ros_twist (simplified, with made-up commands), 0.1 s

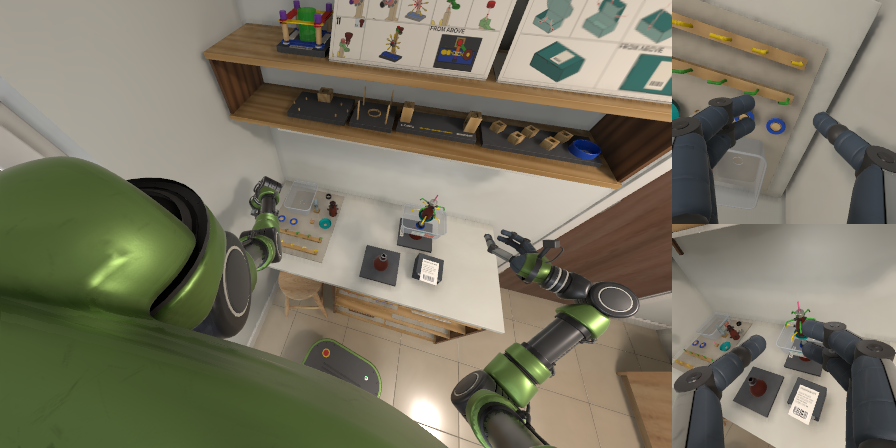R 604 -220 514, 72 61 -35, 61 -79 -12, 32, tips 0 -25 145, 12 24 147, -12 24 147. L 482 622 185, 1 -1 -100, -42 91 -2, 53, tips 0 36 145, 12 -34 146, -12 -34 146. Base. Camera 96 35 1078, 48 26 -83, 48 -88 0

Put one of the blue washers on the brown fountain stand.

right_twist: {linear: {x: 0.000, y: 0.000, z: 0.000}, angular: {x: 0.00, y: 0.00, z: 0.00}}
right_gripper: {position: 0.033}
right_thumb: {thumb_x: 0.000, thumb_y: 0.000, thumb_z: 0.000}
right_index: {index_x: 0.000, index_y: 0.000, index_z: 0.000}
right_middle: {middle_x: 0.000, middle_y: 0.000, middle_z: 0.000}
left_twist: {linear: {x: 0.000, y: 0.000, z: 0.000}, angular: {x: 0.00, y: 0.00, z: 0.00}}
left_gripper: {position: 0.054}
left_thumb: {thumb_x: 0.000, thumb_y: 0.000, thumb_z: 0.000}
left_index: {index_x: 0.000, index_y: 0.000, index_z: 0.000}
left_middle: {middle_x: 0.000, middle_y: 0.000, middle_z: 0.000}
cmd_vel: {linear: {x: 0.000, y: 0.000}, angular: {z: 0.00}}
